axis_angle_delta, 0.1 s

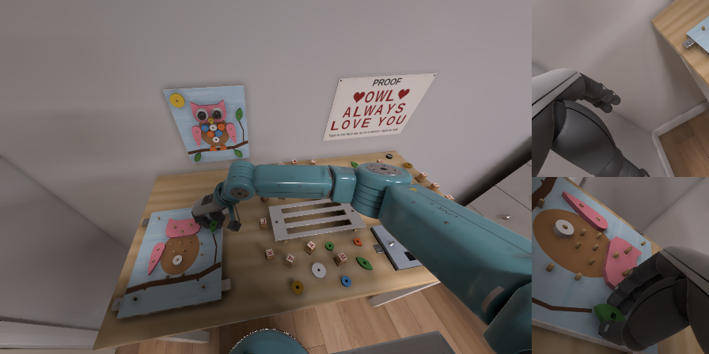R 455 106 38, 0 0 -100, 30 95 0, 17, tips 15 30 124, 22 61 125, 4 62 125. L 282 468 167, 0 0 -100, -98 -17 0, 96, tips 15 12 123, 21 -106 124, 4 -106 125. Base. Head -9 46. Camera 166 -12 519, 69 -10 -72, -15 -99 0

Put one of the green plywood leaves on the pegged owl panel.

right position: -0.1 0.0 -0.6; gripper: 0.2; thumb: 0.1 1.3 -0.4; index: -0.1 -0.9 -0.3; middle: 0.0 -0.4 -0.1
base: 0.0 0.0 0.0
head: -0.1 0.0
